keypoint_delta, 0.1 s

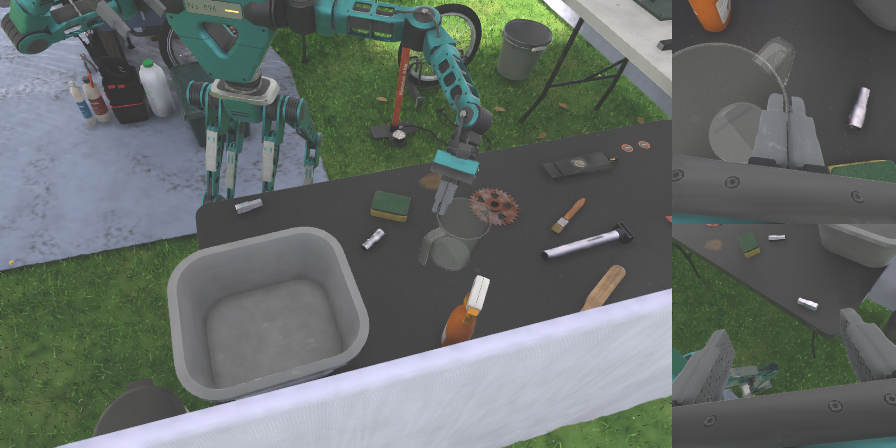R -410 519 953, 67 63 -40, -51 -1 -86, 94. L 248 798 661, -31 71 -64, -88 6 48, 5. Camera 944, 1 79 61, 100 -2 0

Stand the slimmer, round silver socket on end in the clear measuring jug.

R500500500 L500500500475502514525498486
